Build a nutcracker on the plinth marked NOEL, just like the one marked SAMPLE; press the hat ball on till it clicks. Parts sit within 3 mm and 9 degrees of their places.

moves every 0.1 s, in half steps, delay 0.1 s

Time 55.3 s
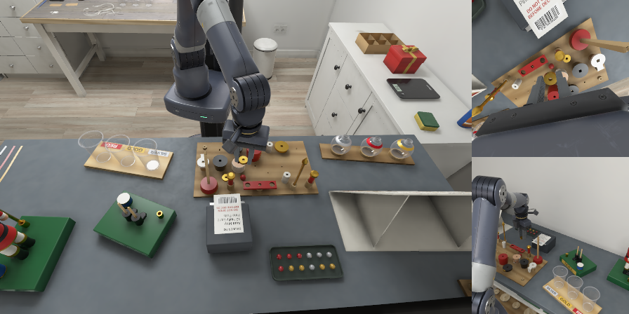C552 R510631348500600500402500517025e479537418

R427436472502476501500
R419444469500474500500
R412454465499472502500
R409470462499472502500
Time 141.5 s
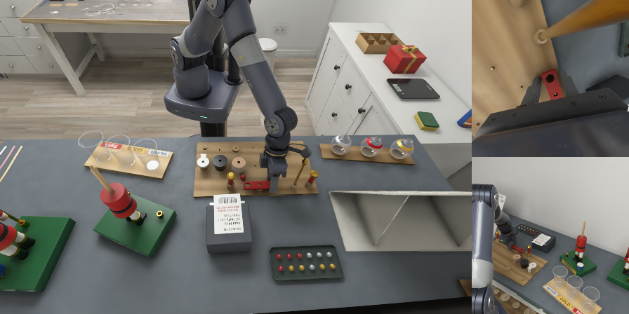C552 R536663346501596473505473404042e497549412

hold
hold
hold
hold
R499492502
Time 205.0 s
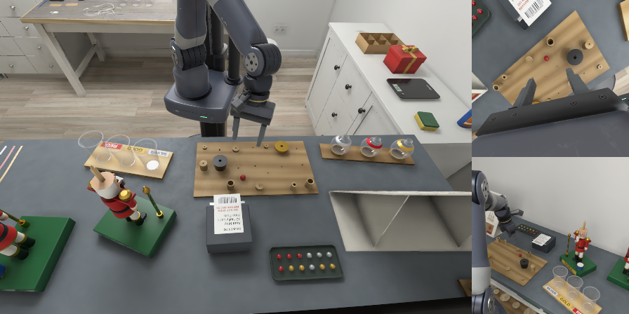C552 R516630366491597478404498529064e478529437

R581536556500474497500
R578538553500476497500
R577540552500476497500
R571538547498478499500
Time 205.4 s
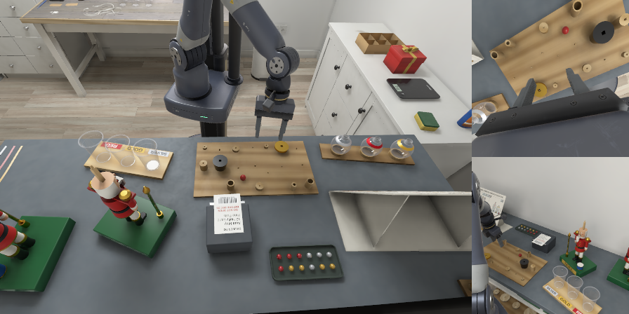C552 R535639378497597476401499510064e487531438

R563536540498482499500
R544536529498486499500
R521536515
R505532507501498498500
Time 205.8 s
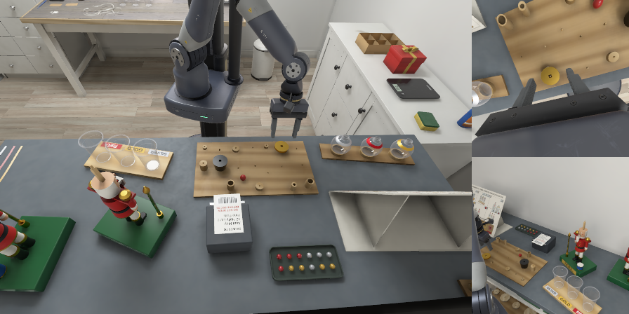C552 R548647386500597474400499496064e496534438

R500524503
R499514502
R497508500
hold
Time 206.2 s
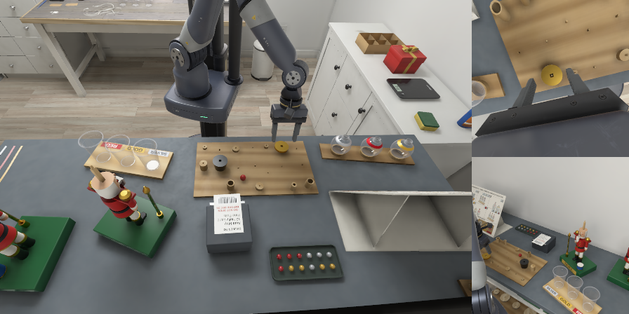C552 R549653387501597475400500495064e499536436

hold
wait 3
R498498499
hold
hold
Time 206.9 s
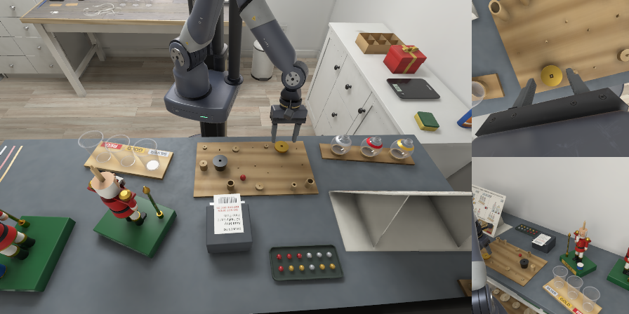C552 R549653387501597475400500495064e499536436

hold
R499510502500502500500
R499522502
R500530500500502500500
R499534502
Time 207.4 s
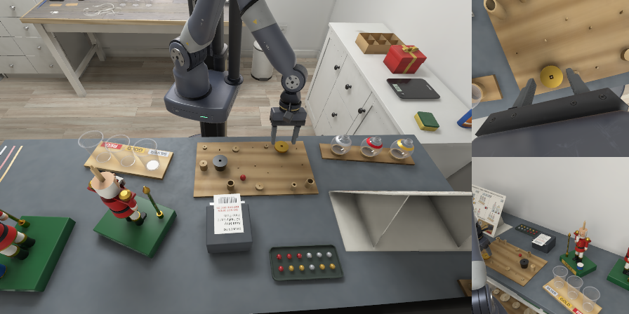C552 R549657387501597475400500496064e500538435

R499528502
R499516502
R499506502
hold
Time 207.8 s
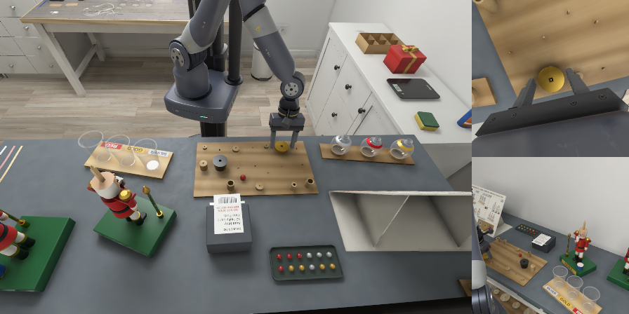C552 R549662387500597475400500497064e504540433

hold
R497500500500500500460
R497500500500500500460
R497498500500500500460
R499498502500500500460
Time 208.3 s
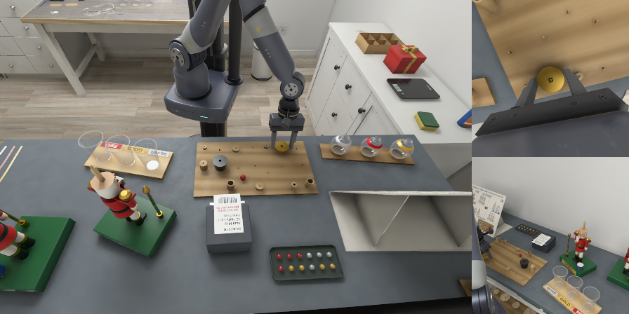C552 R549662387500597475400500497054e504540433

R499498502500500500490
R500498500500500500490
R498492499498500499490
R497480500
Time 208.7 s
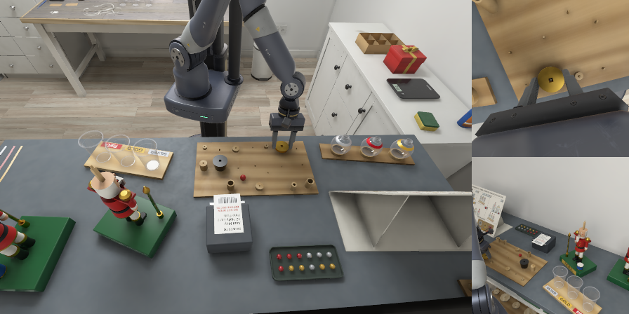C552 R549662387500597475400499497051e504540433

R490462497
R475444487502502501500
R455436473502506501500
R435440459500508500500
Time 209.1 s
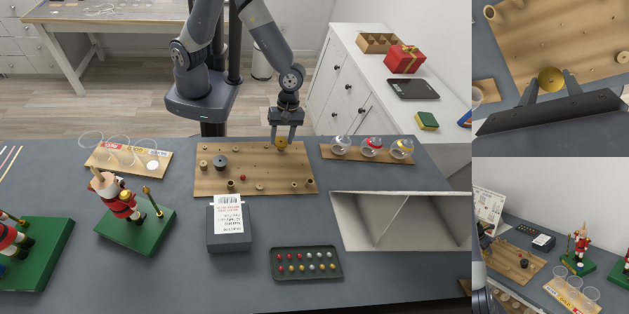C552 R544651384500597475400500499051e495535435

R423444451500508500500
R422446450500508500500
R420448449500508500500
R420448449499508502500
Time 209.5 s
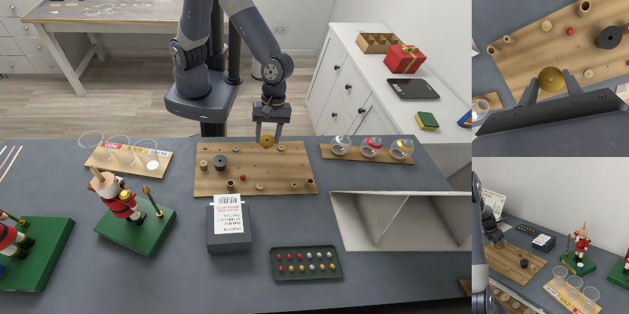C552 R530640374500597475400500504051e486531436

R418448449499508502500
R418450449500508500500
R420452449500508500500
R419450450500510503500
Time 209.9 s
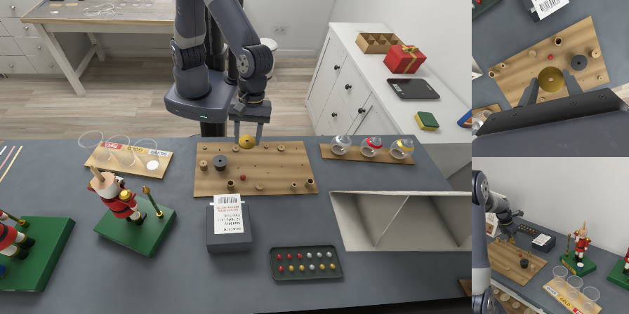C552 R510628361498597476401501510051e474527438

R418450449500510503500
R418450449499508502500
R418450449500508500500
R419452450500508500500
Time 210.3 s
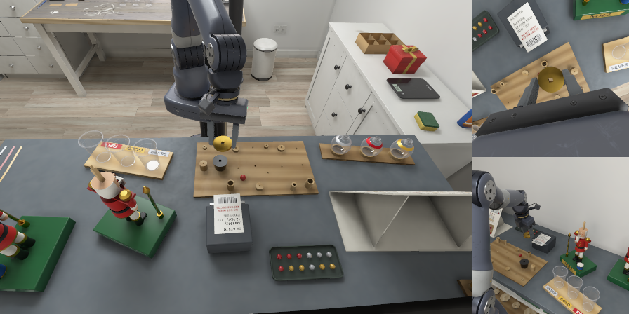C552 R494618351496597476401500516051e469527438

R416452448499508502500
R416452448499510502500
R418452449500510500500
R418452449500508500500
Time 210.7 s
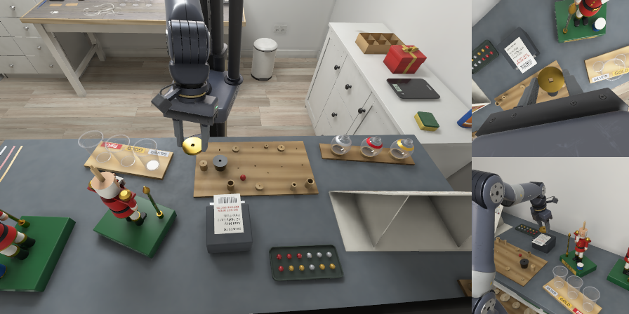C552 R474607338495597476403501523051e464528433

R418452449499508502500
R420452449499508502500
R420454449499508502500
R418454449499510502500
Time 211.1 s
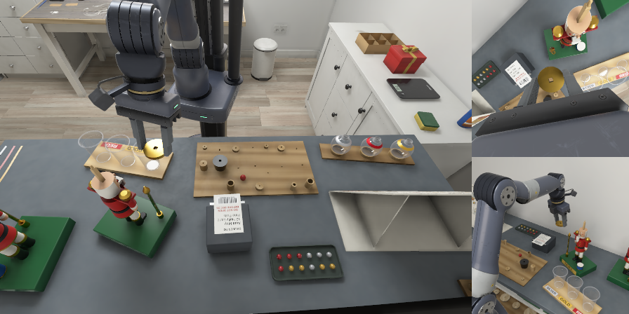C552 R459598328494597477404500528051e461530427

R425456455499508502500
R434462460500506500500
R446468468500506500500
R458476475
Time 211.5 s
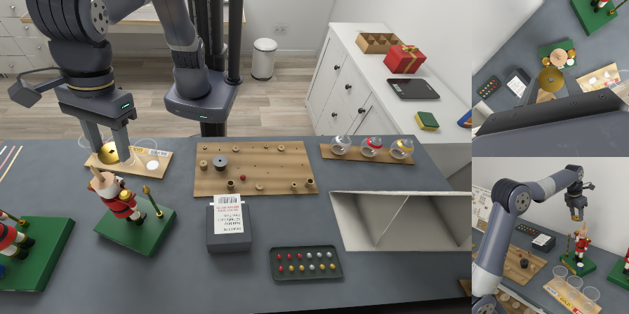C552 R443589318492597477406500533051e455535417

R472482484499504502500
R482488490
R487492494
R491494498
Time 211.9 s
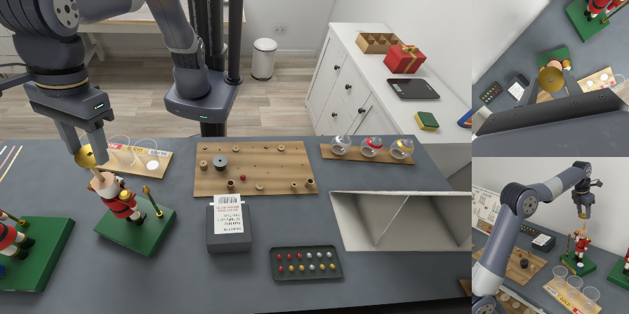C552 R438585314491597477406500535051e453539411

hold
R499498502
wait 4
R499498504
R500498506
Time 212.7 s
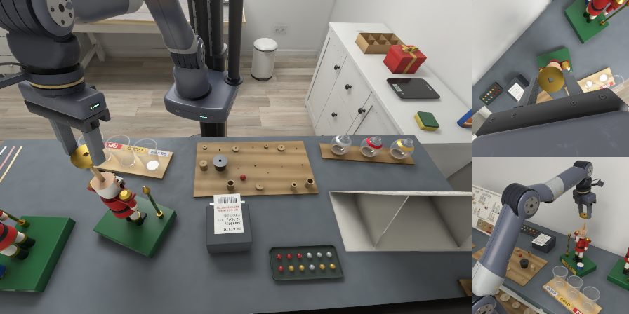C552 R437585314491597477406500535051e452540411

hold
hold
hold
R493508499
R490518497498498499500
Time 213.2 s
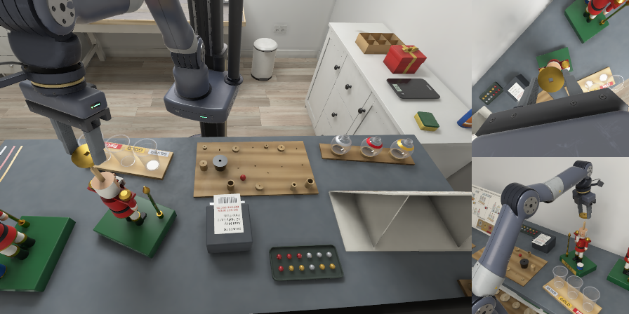C552 R437585314491597477406500535051e452539411

R491522498
R496522502500498500500
R497522503
R499522502
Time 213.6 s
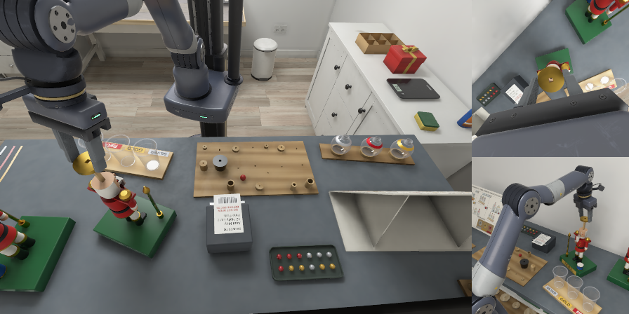C552 R436591313492597477406500534051e452540411

R500526503
R500530503
R500540503
R499546504
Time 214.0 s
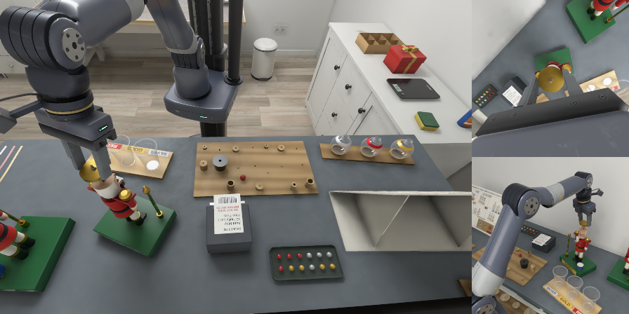C552 R436597313492597477406500534051e452540411

R497536503
R499520502
R500508503
R500502503
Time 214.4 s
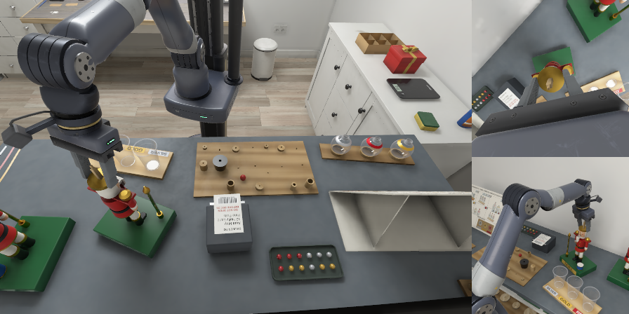C552 R436604313492597477406500534051e452540411

hold
hold
R500500503500500500513
hold
hold
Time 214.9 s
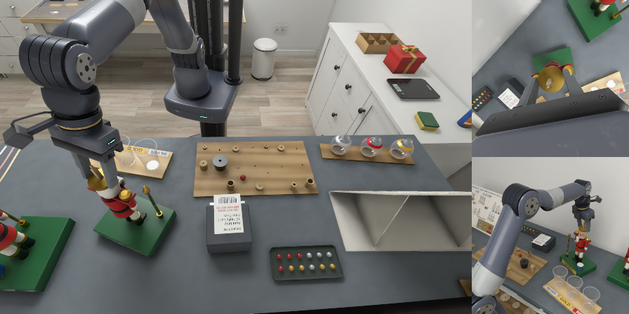C552 R436605313492597476406500534060e452540411

hold
R497490503
R497480503
R509474511
